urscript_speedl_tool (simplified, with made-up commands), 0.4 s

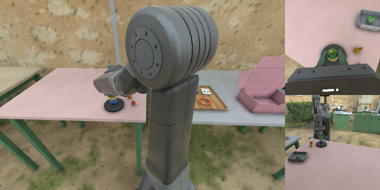R -176 419 581, -31 80 52, 86 0 51, 35. Base. Camera 510, 0 59 81, 100 0 0

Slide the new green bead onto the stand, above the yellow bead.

speedl(in_tool([0.000, 0.000, 0.000, 0.00, 0.00, 0.00]), a=5)
rq_move(146)
set_base([0.000, 0.000, 0.000])
